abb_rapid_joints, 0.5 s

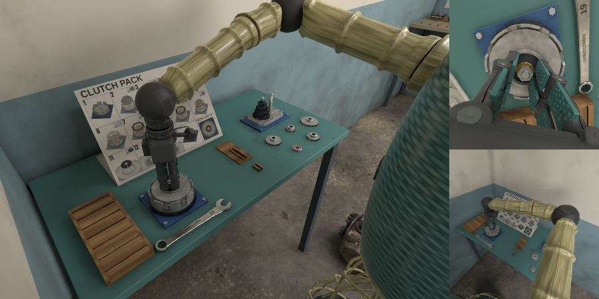R joints 102 9 74 98 100 75 -140, 639 197 86, -1 0 -100, -73 68 1, 26. Torso joints 638. Base. Camera 179 522 597, 51 -62 -60, -78 -63 -1
MoveAbsJ [101.5,8.6,74.1,98.5,100.1,74.5,-140.4], vmax, fine, tool0;
g_MoveTo 26.3;
Set_torso [638.4];
Set_base [0.0,0.0,0.0];

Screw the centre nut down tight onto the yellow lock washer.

MoveAbsJ [101.3,8.6,74.3,98.6,99.7,74.6,-145.5], vmax, fine, tool0;
g_MoveTo 0.3;
Set_base [0.1,0.0,0.0];
